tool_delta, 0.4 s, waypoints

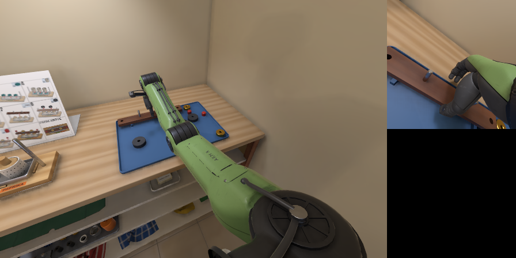R -228 438 647, 0 100 0, -42 0 91, 64, tips 15 7 124, 24 86 125, 6 86 125, -10 40 66. Base. Head -38 41. Camera 1352, 0 66 75, 100 0 0

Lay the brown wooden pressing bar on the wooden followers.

R499500523500500501501t500500500i500500500m500500500r500500500 E501500
